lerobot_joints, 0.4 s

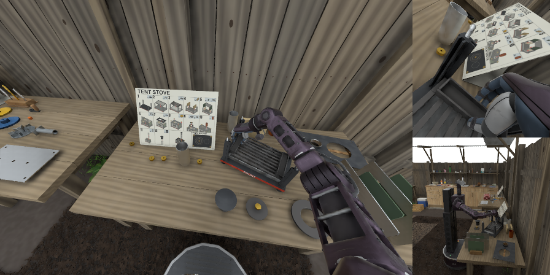R joints 62 25 -53 62 80 -69 -42, 607 -84 813, -1 0 -100, 41 91 0, 24, tips 13 19 104, 20 56 106, 4 56 106, -8 36 47, -18 35 43. Torso joints 585. Base. Head 8 46. Camera 133 9 1307, 69 9 -72, 13 -99 0
{"j1.pos": 61.9, "j2.pos": 25.1, "j3.pos": -53.0, "j4.pos": 62.3, "j5.pos": 80.5, "j6.pos": -69.0, "j7.pos": -42.0, "grip.pos": 30, "thumb_x.pos": 12.5, "thumb_y.pos": 19.3, "thumb_z.pos": 103.9, "index_x.pos": 20.4, "index_y.pos": 56.1, "index_z.pos": 105.7, "middle_x.pos": 4.4, "middle_y.pos": 56.2, "middle_z.pos": 105.7, "ring_x.pos": -8.2, "ring_y.pos": 35.9, "ring_z.pos": 46.8, "little_x.pos": -18.5, "little_y.pos": 35.2, "little_z.pos": 42.6, "t1.pos": 584.6, "forward.pos": 0.0, "left.pos": 0.0, "turn_left.pos": 0.0, "pan.pos": 7.5, "tilt.pos": 45.7}

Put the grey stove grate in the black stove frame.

{"j1.pos": 63.5, "j2.pos": 21.5, "j3.pos": -56.3, "j4.pos": 57.5, "j5.pos": 76.5, "j6.pos": -70.0, "j7.pos": -40.7, "grip.pos": 12, "thumb_x.pos": 16.0, "thumb_y.pos": 54.9, "thumb_z.pos": 87.2, "index_x.pos": 18.1, "index_y.pos": 39.8, "index_z.pos": 100.4, "middle_x.pos": 4.6, "middle_y.pos": 42.7, "middle_z.pos": 100.3, "ring_x.pos": -8.3, "ring_y.pos": 35.2, "ring_z.pos": 47.4, "little_x.pos": -18.2, "little_y.pos": 35.2, "little_z.pos": 42.6, "t1.pos": 584.9, "forward.pos": -0.2, "left.pos": 0.1, "turn_left.pos": 0.0, "pan.pos": 7.5, "tilt.pos": 45.7}
